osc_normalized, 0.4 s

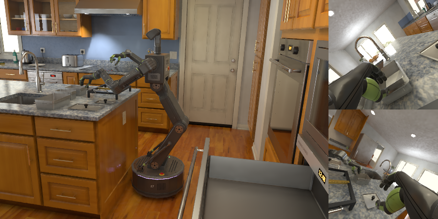R 564 -336 1170, 25 55 -80, 57 58 58, 35, tips 15 22 125, 24 71 126, 6 72 125, -10 40 66, -22 39 60. L 677 105 1008, 47 0 -88, -88 -1 -47, 19, tips 15 -30 124, 21 -64 126, 4 -63 125, -13 -64 122, -28 -66 109. Base. Camera -519 2397 1487, 19 -95 -27, -98 -20 2

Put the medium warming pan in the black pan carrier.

[-0.002, 0.000, 0.001, 0.000, 0.000, 0.000, 0.27, 0.000, 0.000, 0.000, 0.000, 0.000, 0.000, 0.000, 0.000, 0.000, 0.000, 0.000, 0.000, 0.000, 0.000, 0.000, 0.003, -0.003, -0.124, 0.000, 0.000, 0.000, 0.60, 0.000, 0.000, 0.000, 0.000, 0.000, 0.000, 0.000, 0.000, 0.000, 0.000, 0.000, 0.000, 0.000, 0.000, 0.000, 0.000, 0.000, 0.000]
